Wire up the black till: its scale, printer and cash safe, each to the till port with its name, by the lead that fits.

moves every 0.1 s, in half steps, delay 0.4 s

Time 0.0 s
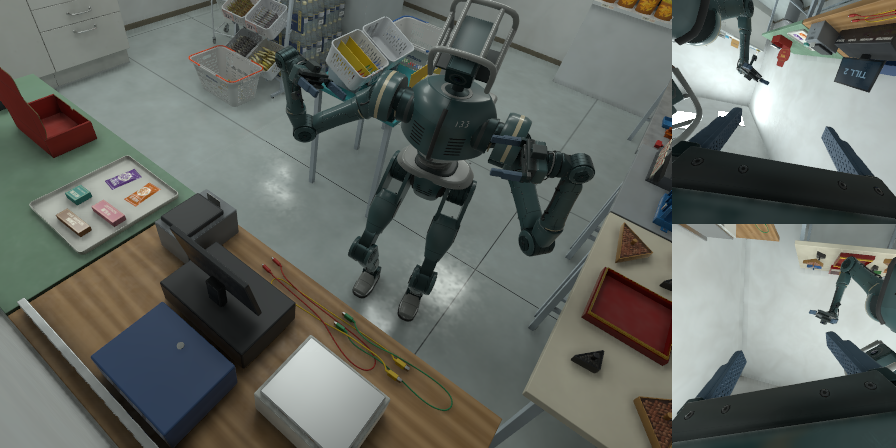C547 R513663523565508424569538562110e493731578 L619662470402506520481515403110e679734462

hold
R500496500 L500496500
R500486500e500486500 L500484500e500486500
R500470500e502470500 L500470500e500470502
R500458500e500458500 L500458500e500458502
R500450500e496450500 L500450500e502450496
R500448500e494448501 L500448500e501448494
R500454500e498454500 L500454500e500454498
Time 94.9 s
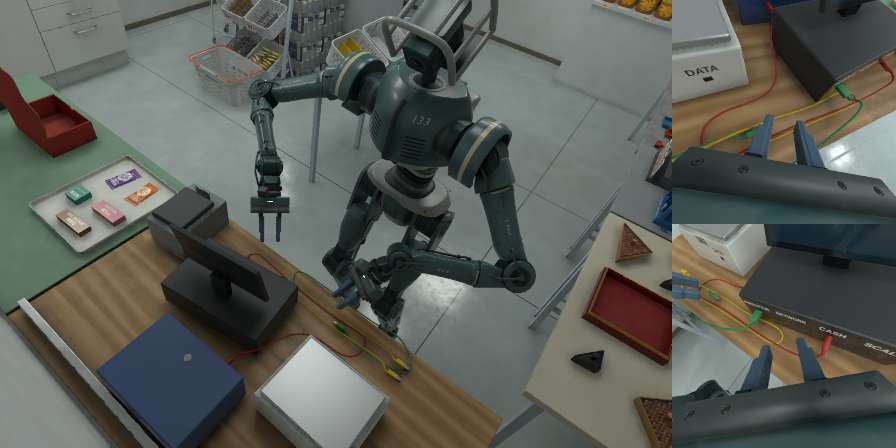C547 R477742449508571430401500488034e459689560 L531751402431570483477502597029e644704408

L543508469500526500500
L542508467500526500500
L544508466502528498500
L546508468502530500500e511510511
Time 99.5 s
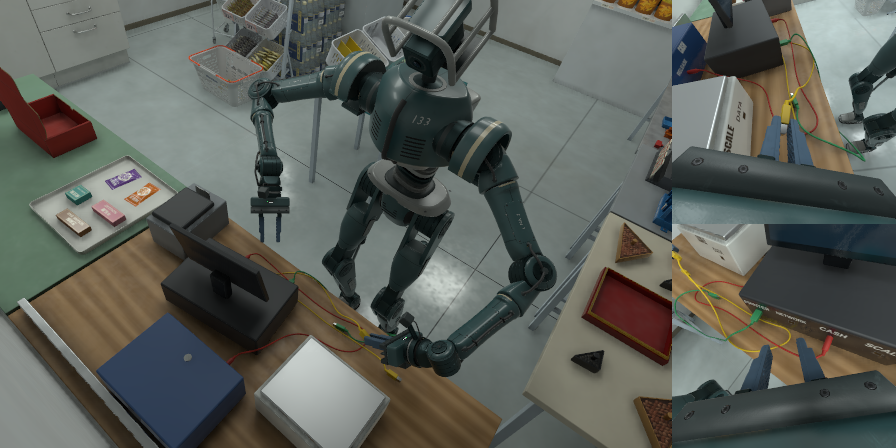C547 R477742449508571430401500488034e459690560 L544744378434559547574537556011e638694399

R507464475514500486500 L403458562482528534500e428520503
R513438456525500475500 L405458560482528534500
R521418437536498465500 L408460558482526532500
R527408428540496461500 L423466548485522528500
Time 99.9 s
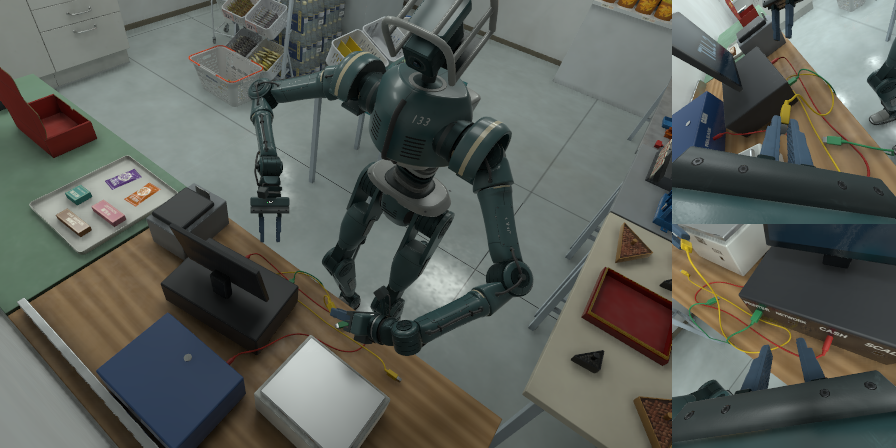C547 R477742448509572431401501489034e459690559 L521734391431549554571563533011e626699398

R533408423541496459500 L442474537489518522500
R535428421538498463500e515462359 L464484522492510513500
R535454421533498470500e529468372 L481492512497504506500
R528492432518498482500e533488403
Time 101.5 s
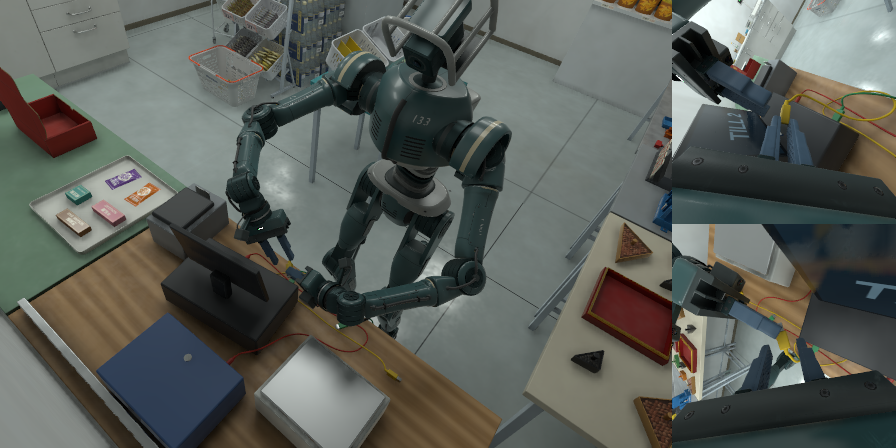C547 R491718414548583471413550498034e463679504 L494722408434537565550587501011e600704401

hold
hold
hold
hold
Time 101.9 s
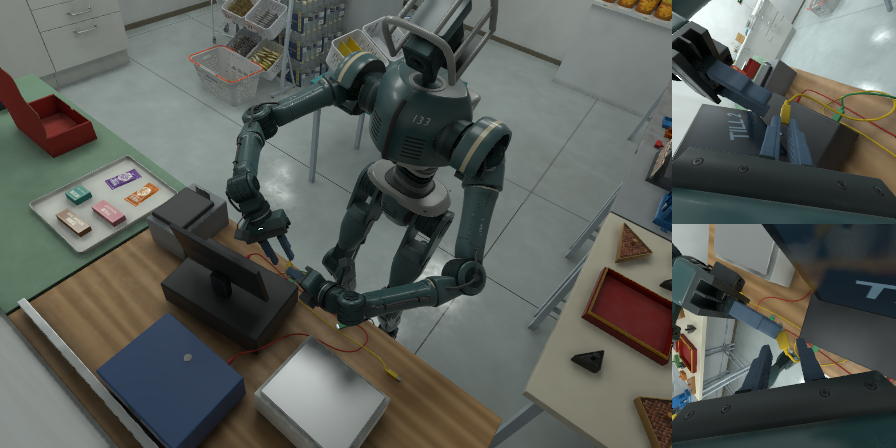C547 R491718414548583471413550498034e463679504 L494722408434537565550587501011e600704401

hold
R504508503
R511518505
R517528506
R519532506498500500500
R515526504
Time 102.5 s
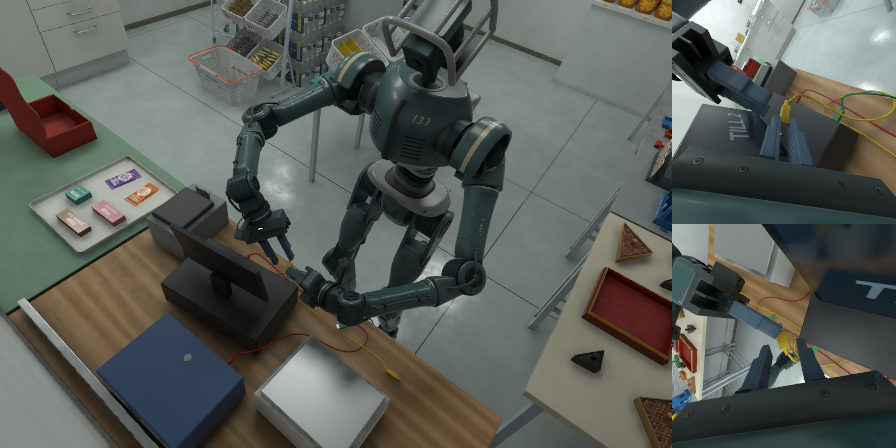C547 R491718414548583471413550498034e463679504 L494722408434537565550587501011e600704401

R508514501
R504506500
hold
hold
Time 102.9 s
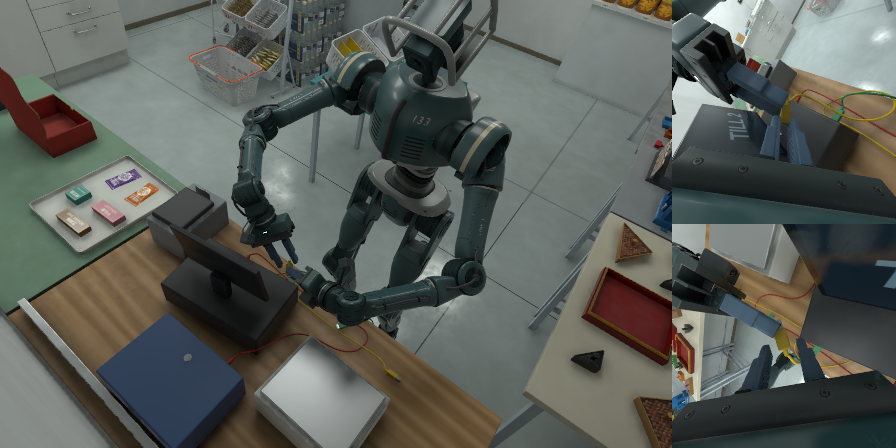C547 R494723415548583470413550497034e464682506 L494722408434537565550587501011e600704401

hold
R498496496
R497494494500500500466
hold
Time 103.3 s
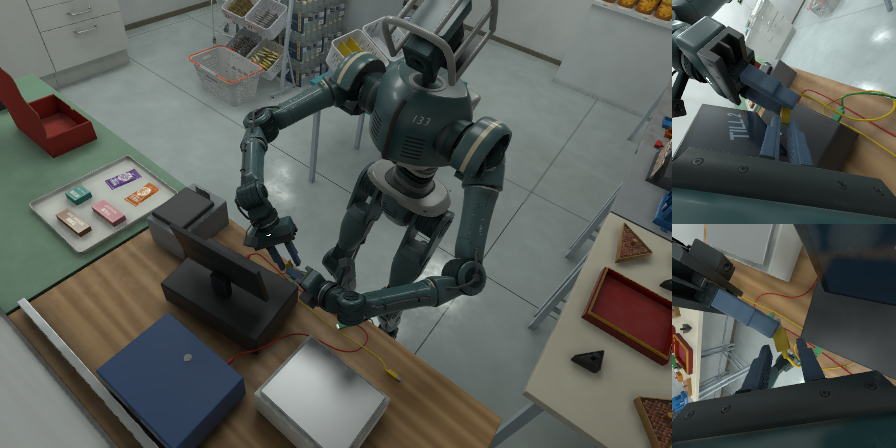C547 R495725415548582470413550497034e464683506 L494722408434537565550587501011e600704401

R500498498
hold
hold
hold
hold
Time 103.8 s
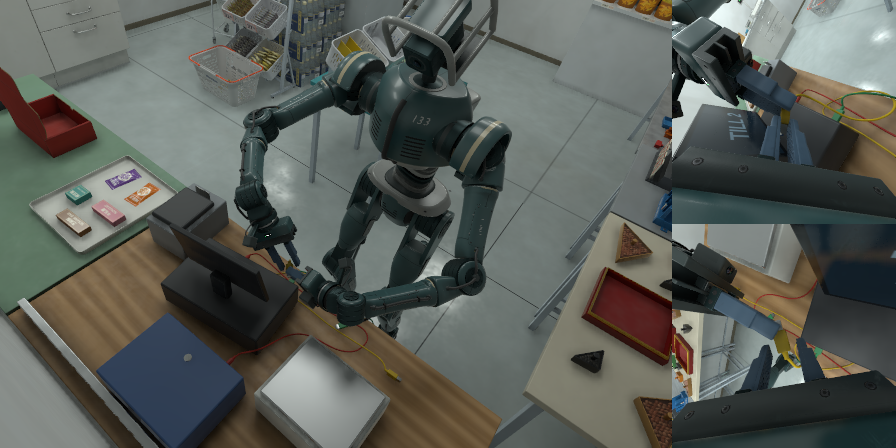C547 R495724415548582470413550497034e464683506 L494722408434537565550587501011e600704401

hold
hold
hold
L500500500500500500516
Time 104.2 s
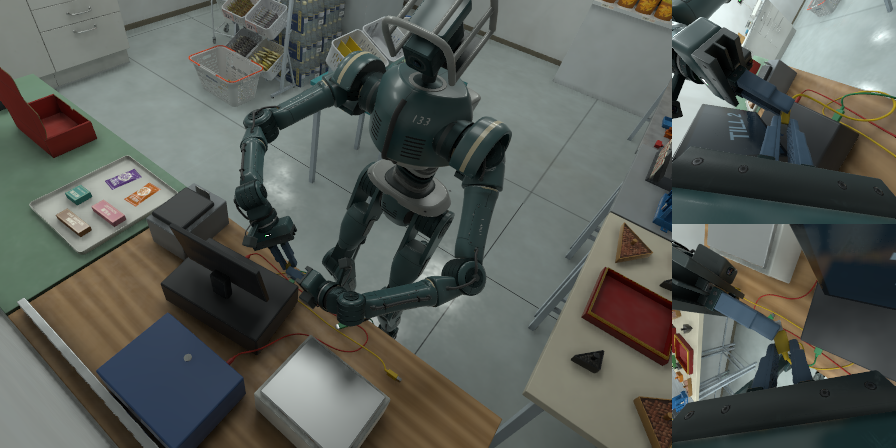C547 R495724414548582470413550497016e464683505 L494722408434537565550587502011e600704401

hold
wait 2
L505496489500500500507
L513492474
R493504507502502502500 L518492466502494498500
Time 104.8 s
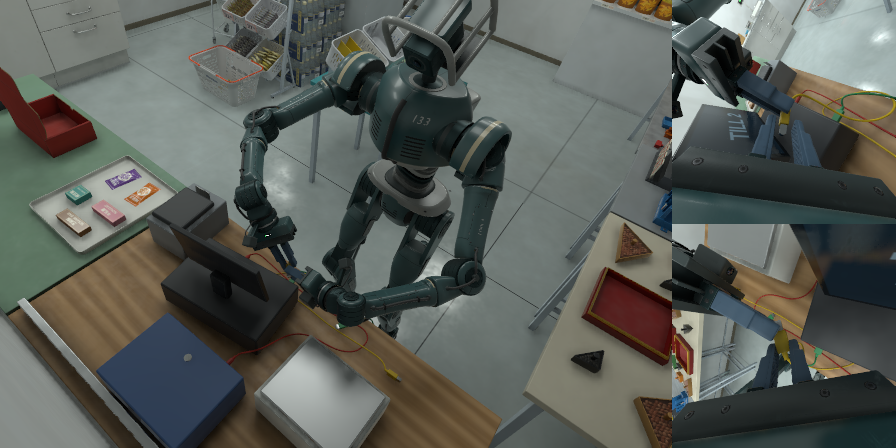C547 R495724414548582470413550497016e464683505 L494722408434537566550587502027e600704401

R478510519503508506500 L514496468507486491500
R456518536504514514500 L502506486514474484490e528498495
R432528557505522522500 L483516512520464479500e530506500
R418534570505528528500 L472524532523458477500e525510503
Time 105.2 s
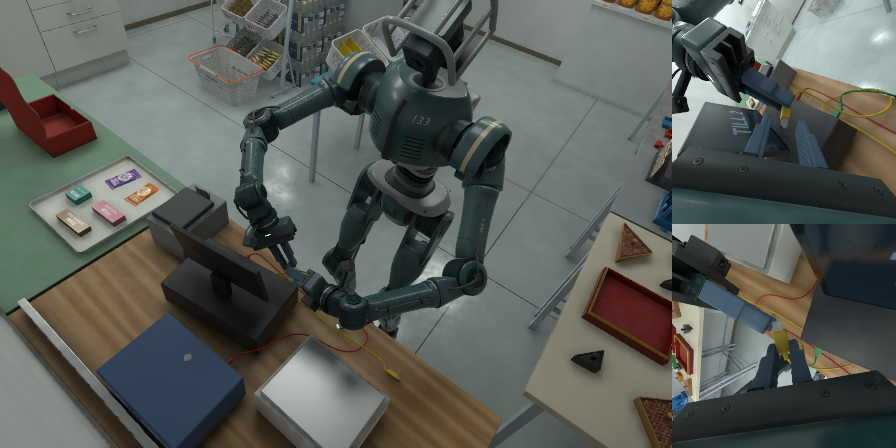C547 R495724414548583470413550497016e464683505 L496721404434537565550587502034e600703400

R416538575508530529500 L468522538525458475500
R419540576510532531500 L470520534527456475500
R423542582510536535500e482486569 L470522532527456475500
R436540582508534533500 L470520532527458475500
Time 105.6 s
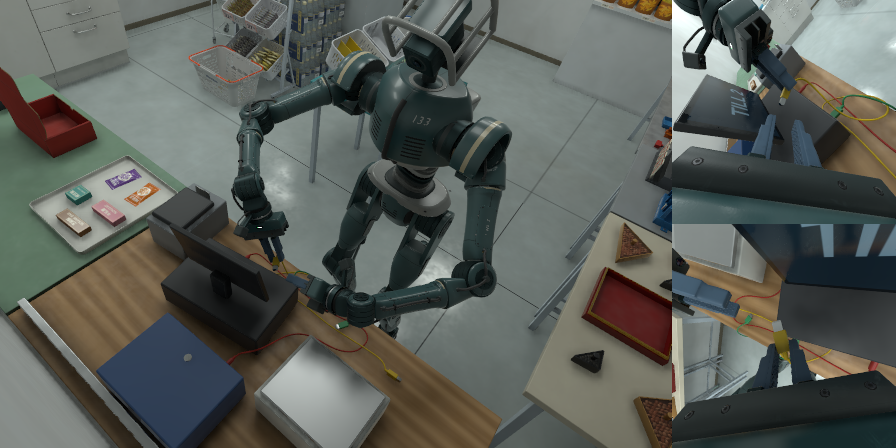C547 R483729424533589467408538511016e460682514 L495723403425538555557578523024e606703399

R447536577506530530500 L470518532529458474500
R463528561507522521500 L470520532529456474500
R480514535503512512500 L467520530527458475500
R492506515503506506500 L465518528529458474500
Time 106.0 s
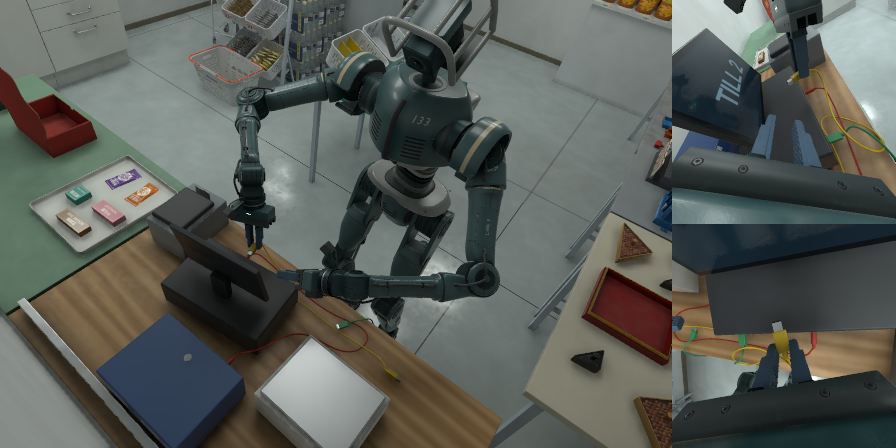C547 R466738441502595469408514536016e455680530 L488728411418544537557560556024e608703399

L465520526529458472500
L465522524527456473500
L463522525527456473500
L466520522523462477500
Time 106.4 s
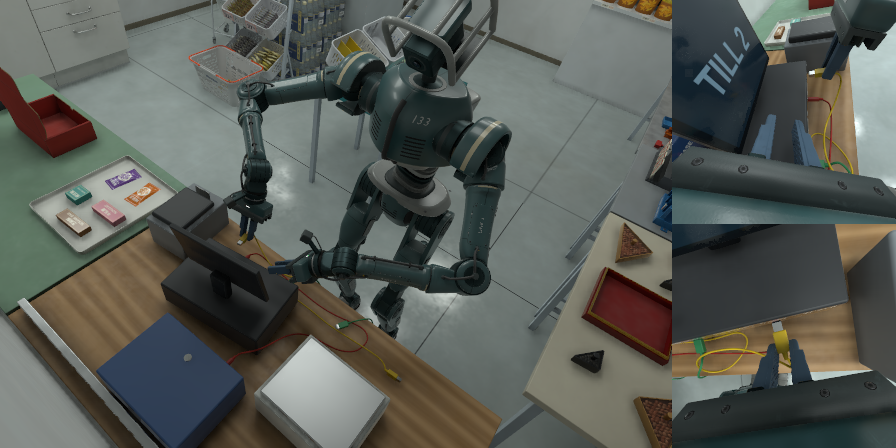C547 R459743452485595472412501548016e454680539 L481732417418553521544536582024e602701399

L472516518520470481500
L481512512514480486500
L489506507507488493500
L494502503502494498500
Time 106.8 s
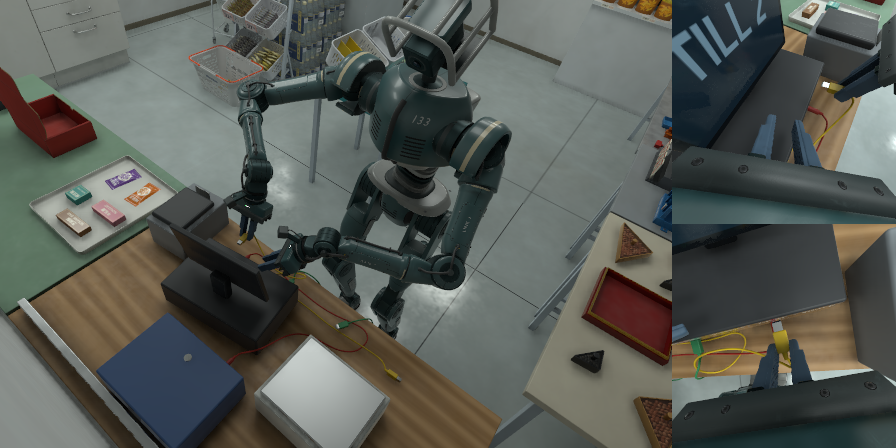C547 R459743452485595473413500549016e454680539 L473736423425565509520510597024e590707406

L500502500
hold
hold
hold
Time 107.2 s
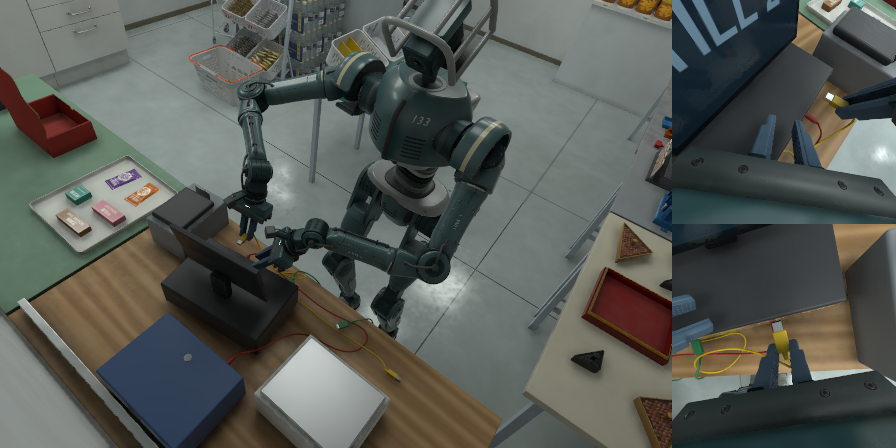C547 R459743452485595473413500549016e454680539 L469739425429571505507500600024e582708411

R493500505498498500500 L500506500
R483502512 L500512500
R471516528498498502500 L500520500
R460532539498498502500 L500526500
R460548535 L502522500
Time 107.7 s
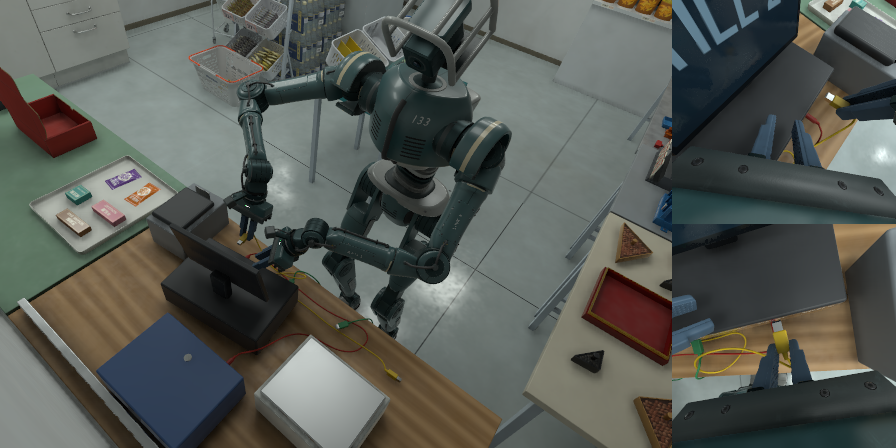C547 R459743452485595473413500549016e454680539 L469739425429571505507500600024e582709411

R463558527 L502514500502500500500
R467562514e504512503 L500508500
R470556504498498500500
R479536494
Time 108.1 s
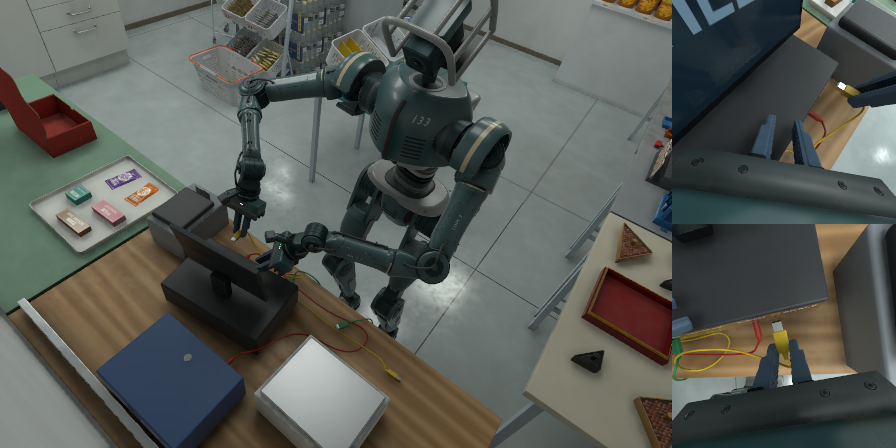C547 R452748458484594471412500547016e454680546 L469744425429571505507500600024e582710412

R489514493
hold
hold
hold
